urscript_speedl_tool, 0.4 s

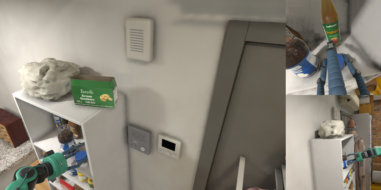R -318 726 693, 47 33 82, 84 -46 -29, 75. Camera 765, 0 48 88, 100 0 0

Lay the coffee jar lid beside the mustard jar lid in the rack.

speedl(in_tool([0.000, 0.000, 0.000, 0.00, 0.00, 0.00]), a=5)
rq_move(65)
